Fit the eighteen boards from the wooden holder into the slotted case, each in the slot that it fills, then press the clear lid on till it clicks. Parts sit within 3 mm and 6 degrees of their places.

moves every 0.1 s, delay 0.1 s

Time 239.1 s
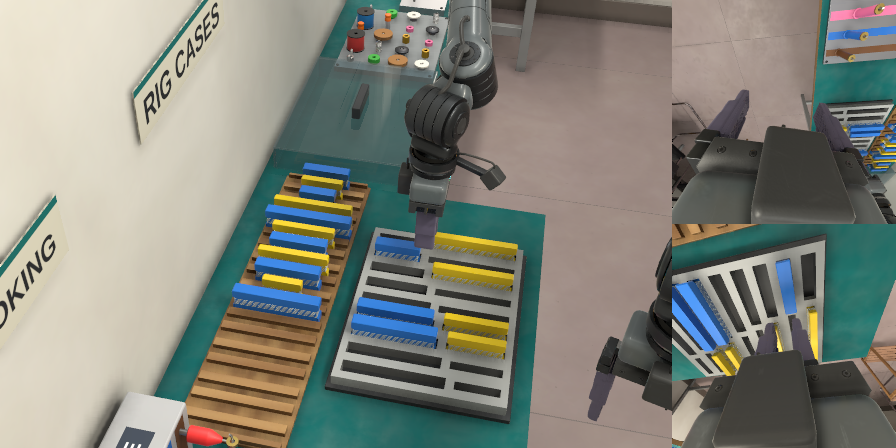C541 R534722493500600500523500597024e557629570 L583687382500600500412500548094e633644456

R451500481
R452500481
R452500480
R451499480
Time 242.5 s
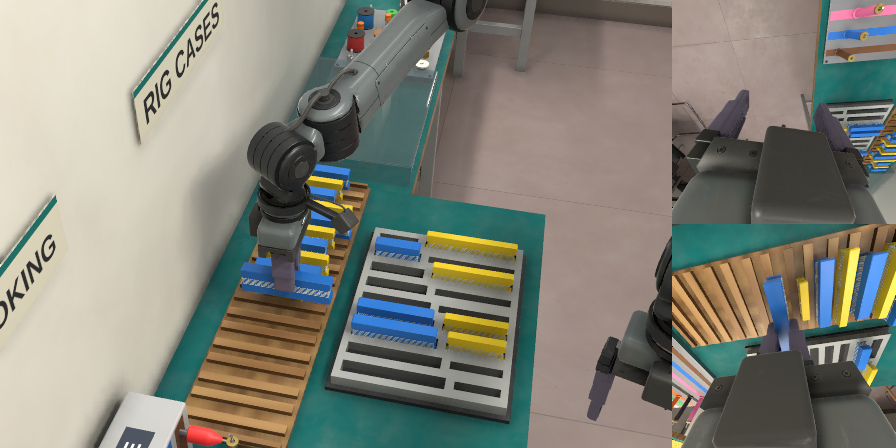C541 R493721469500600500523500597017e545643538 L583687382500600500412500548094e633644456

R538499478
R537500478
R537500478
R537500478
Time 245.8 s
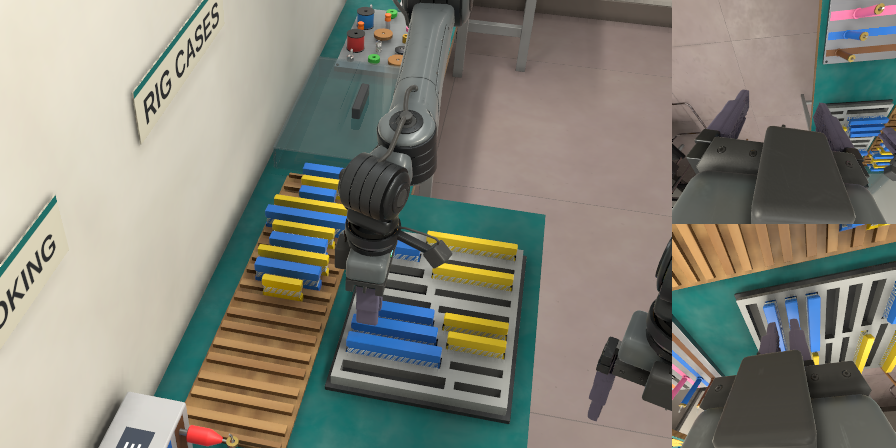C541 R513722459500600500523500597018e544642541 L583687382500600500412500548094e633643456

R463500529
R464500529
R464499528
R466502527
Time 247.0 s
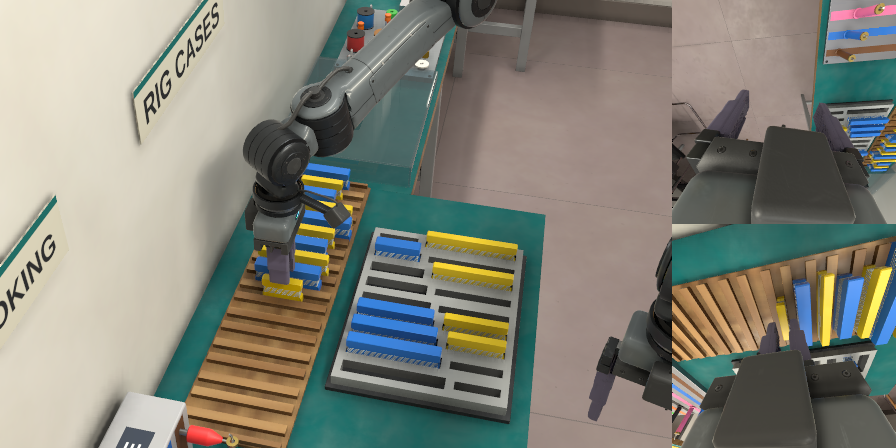C541 R486728481500600500523500597018e549642538 L583687382500600500412500548094e633643456

R500516500
R499511500
R500506499
hold
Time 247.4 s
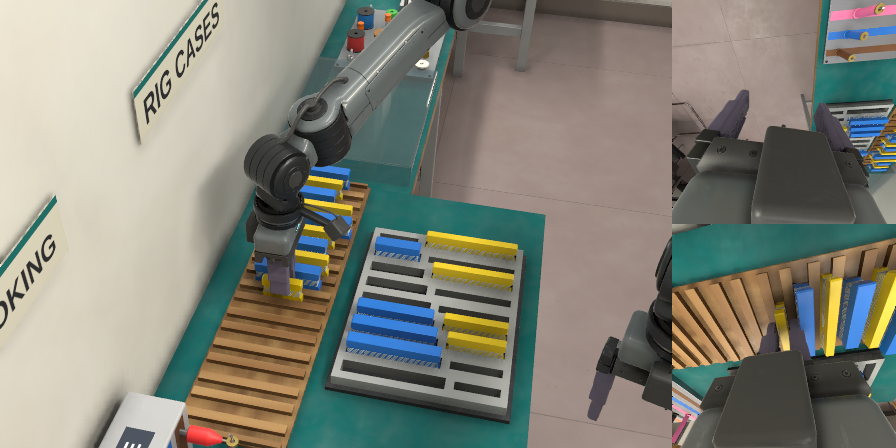C541 R486734481500600500523500597018e547642537 L583687382500600500412500548094e633643456

hold
R500499501500500500482
hold
R500500500
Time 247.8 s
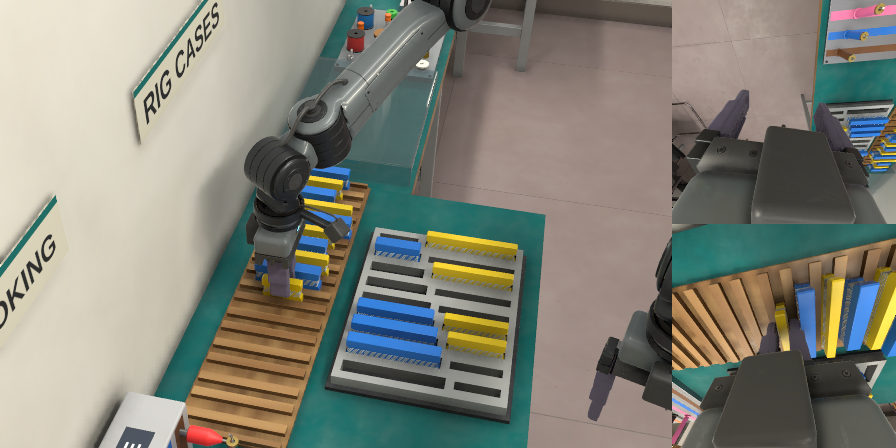C541 R486734481500600500523500597018e547642538 L583687382500600500412500548094e633643456

hold
hold
hold
R500499500
R500490500
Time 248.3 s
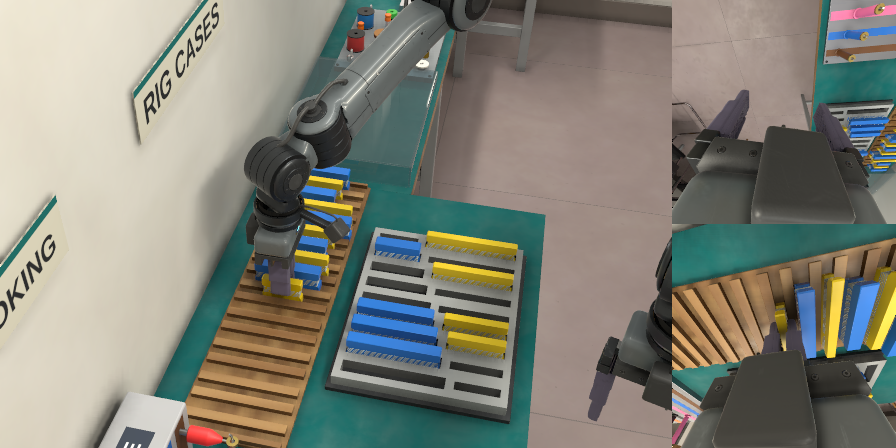C541 R486734481500600500523500597011e547642538 L583687382500600500412500548094e633643456

R500481500
R502475498
R507473495
R519480487
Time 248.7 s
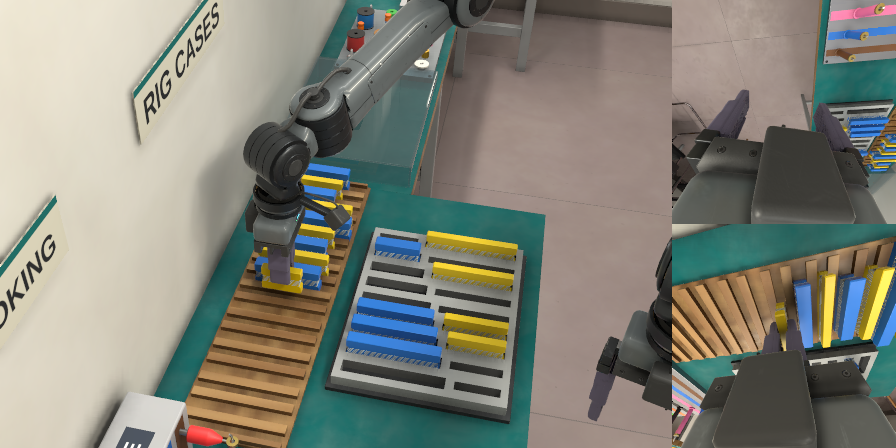C541 R487725480500600500523500597011e549641541 L583687382500600500412500548094e633643456

R530489479
R537496475
R538499474
R538500473
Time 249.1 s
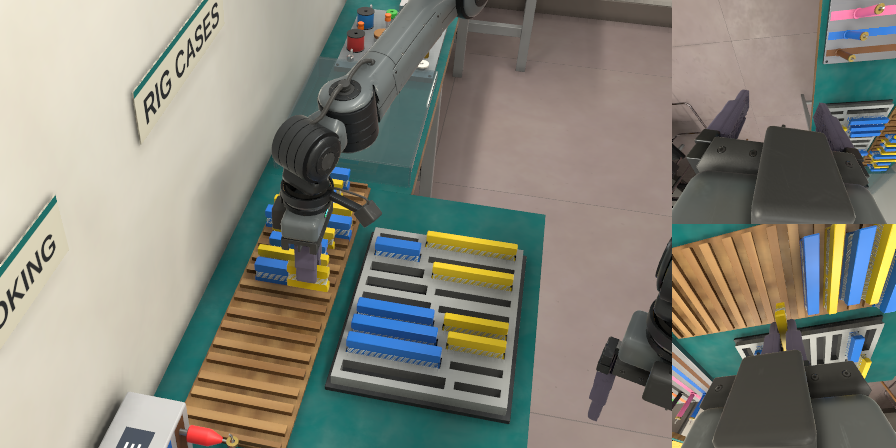C541 R500721471500600500523500597011e546641544 L583687382500600500412500548094e633643456

R538500473
R538500473
R539500473
R539500473
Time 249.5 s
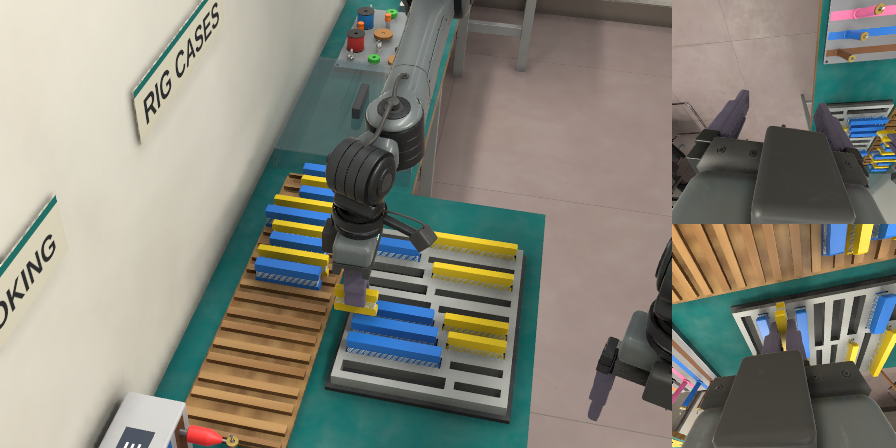C541 R517721459500600500523500597011e541643541 L583687382500600500412500548094e634643456

R538500473
R538500473
R539500473
R539499473
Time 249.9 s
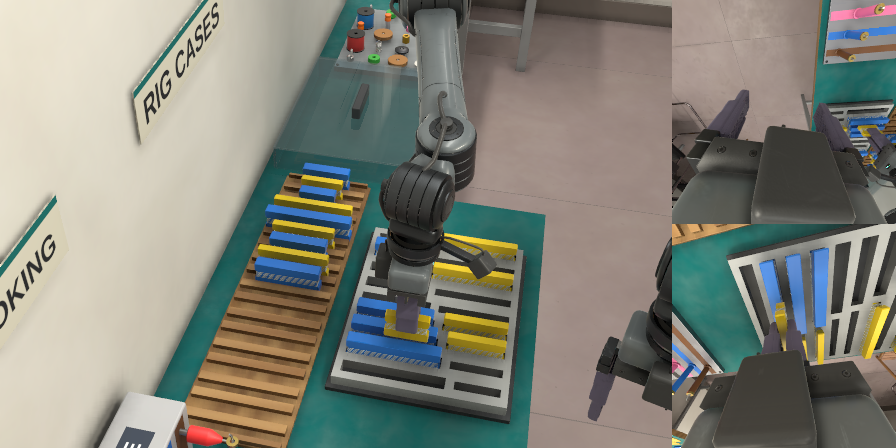C541 R534721447500600500523500597011e540644531 L583687382500600500412500548094e634643456

R537500474
R533505477
R528511481e509498478
R517516488e508498485
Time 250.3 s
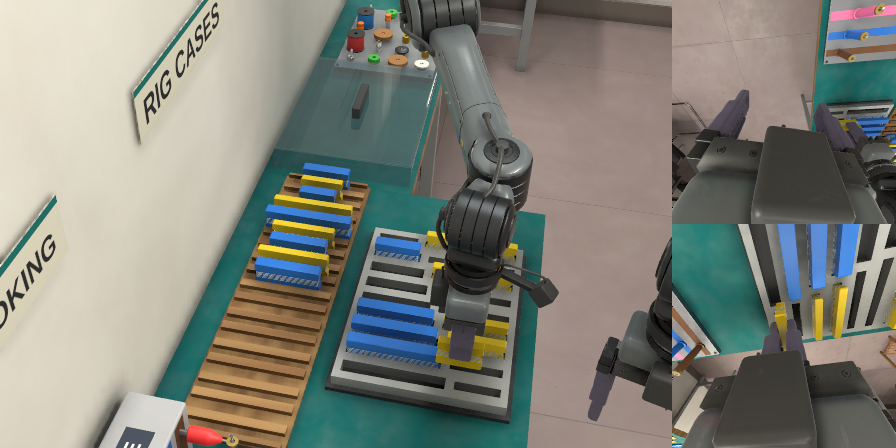C541 R549722436500600500523500597011e543643520 L583687382500600500412500548094e634643456

R507518495e509498491
R502512500
hold
hold
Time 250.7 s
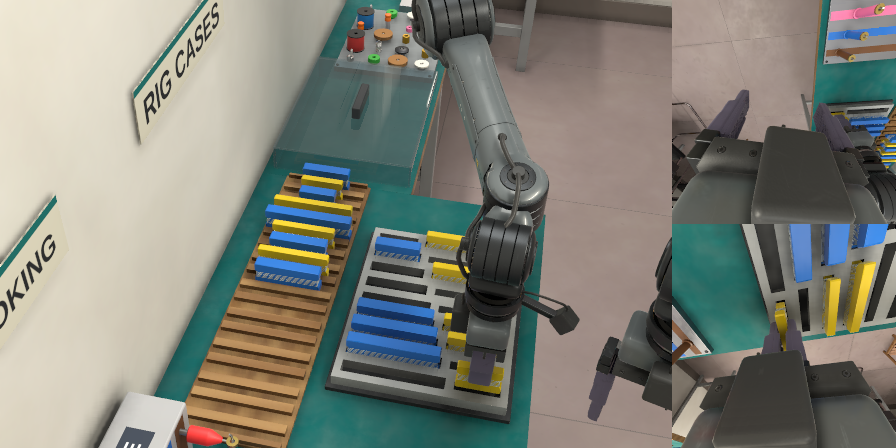C541 R553728434500600500523500597011e545643517 L583687382500600500412500548094e634643456

hold
R500502500
R500504499
R500507499
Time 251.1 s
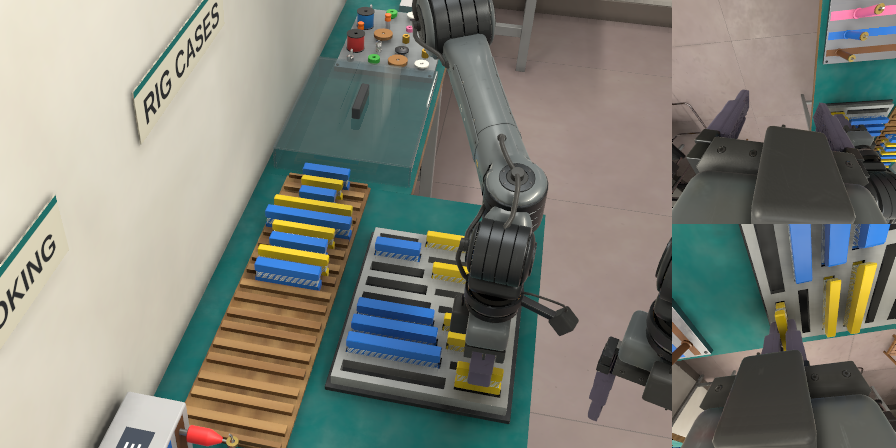C541 R553729434500600500523500597011e546643517 L583687382500600500412500548094e633643456

R500510500
R500510500
R499508500500500500510
R499505500500500500507
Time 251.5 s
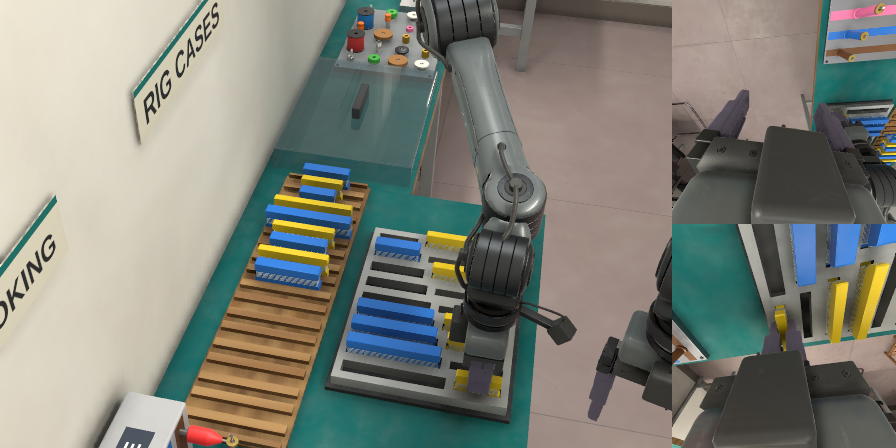C541 R552733434500600500523500597011e547642515 L583687382500600500412500548094e633643456

hold
R500501500
hold
hold
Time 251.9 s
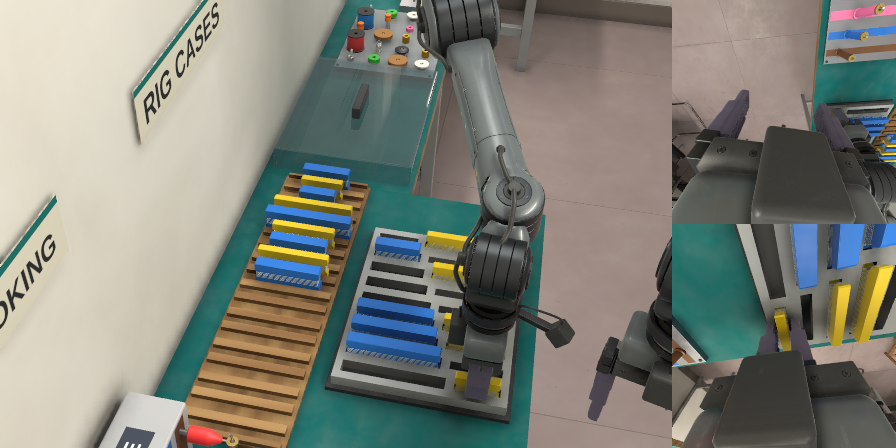C541 R552734434500600500523500597018e547642515 L583687382500600500412500548094e633643456

R500498500
R500489500
R499480501500500500506
R493475506
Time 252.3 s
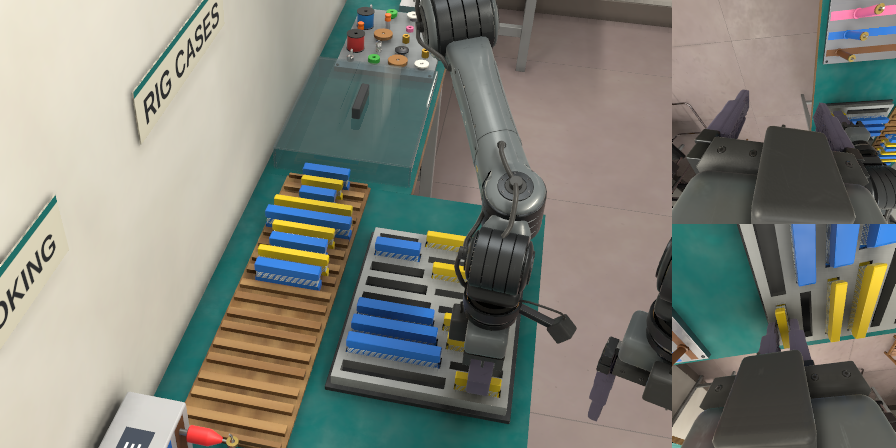C541 R552729434500600500523500597018e546643517 L583687382500600500412500548094e633643456

R484476514
R474485523
R466495528
R463500531
